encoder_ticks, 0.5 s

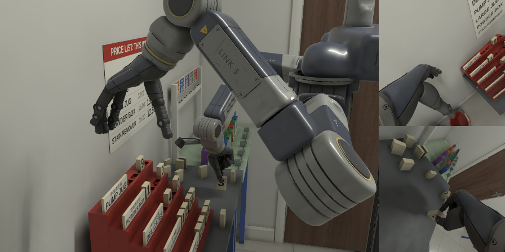R joints 9 90 -123 89 87 -96 154, 393 -142 74, -22 -5 -97, 20 -98 0, 2, tips 15 34 125, 16 59 126, 7 44 70, -10 40 62, -21 39 56. L joints 93 89 -45 104 93 -98 11, 374 417 412, 0 0 -100, -100 0 0, 96, tips 15 12 123, 21 -106 124, 4 -106 125, -13 -107 122, -28 -104 102. Torso joints 634. Base. Camera 44 961 610, 37 -88 -30, -92 -39 0
2153,3071,645,3061,3038,960,3805,2,15,34,125,16,59,126,7,44,70,-10,40,62,-21,39,56,3101,3058,1541,3227,3101,931,2175,96,15,12,123,21,-106,124,4,-106,125,-13,-107,122,-28,-104,102,634,0,0,2048

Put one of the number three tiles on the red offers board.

1984,3226,737,3044,2946,968,3442,0,16,41,123,17,51,123,7,44,65,-10,41,58,-21,41,53,3100,3059,1542,3228,3102,931,2177,96,15,12,123,21,-106,124,4,-106,125,-13,-107,122,-28,-104,102,634,0,0,2048
